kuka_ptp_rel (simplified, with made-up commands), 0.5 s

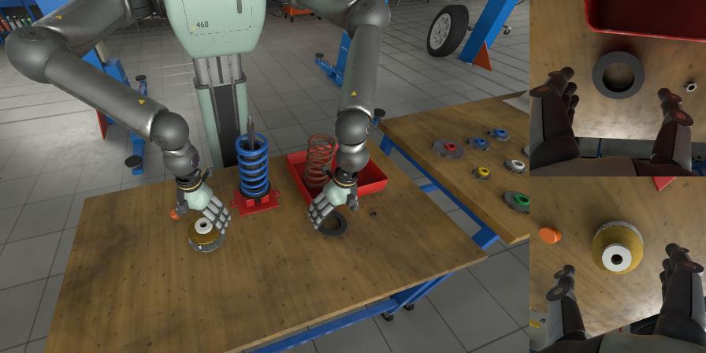R joints 84 31 -109 88 -67 -5 90, 540 -187 95, 0 0 -100, 56 83 0, 126, tips 0 -76 145, 23 74 147, 0 74 147, -23 74 147. L joints 86 18 -125 61 -56 13 48, 628 201 66, 0 0 -100, 0 100 0, 122, tips 0 71 145, 23 -69 147, 0 -69 147, -23 -69 147. Torso joints 770. Base. Camera 990 -126 686, -67 20 -72, 30 95 -2

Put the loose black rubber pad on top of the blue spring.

R: PTP_REL {A1 0.00, A2 0.03, A3 0.00, A4 0.09, A5 0.00, A6 -0.05, A7 0.05}
L: PTP_REL {A1 -5.11, A2 -2.97, A3 -0.77, A4 -7.16, A5 2.79, A6 0.71, A7 -1.95}
L: GRIP(116.3)
L: SET_thumb({thumb_x 0.0, thumb_y 0.6, thumb_z -0.9})
L: SET_index({index_x 0.0, index_y -0.1, index_z -0.9})
L: SET_middle({middle_x 0.0, middle_y -0.1, middle_z -0.7})
L: SET_ring({ring_x 0.0, ring_y -0.3, ring_z -0.9})
